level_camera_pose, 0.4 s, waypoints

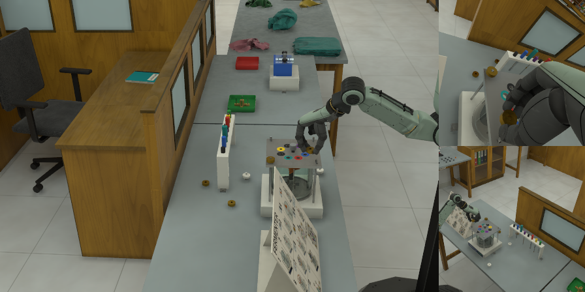R 282 871 1528, 0 100 -1, -76 1 65, 20, tips 20 36 148, 31 76 150, 8 75 149, -14 51 67. Base. Camera 1151, -1 49 87, 100 3 0
R571718632500600499424501565020t500500500i500500500m500500500r500500500 B500500500

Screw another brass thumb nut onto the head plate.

R578712665500600500413501549006t502519494i499491498m499491497
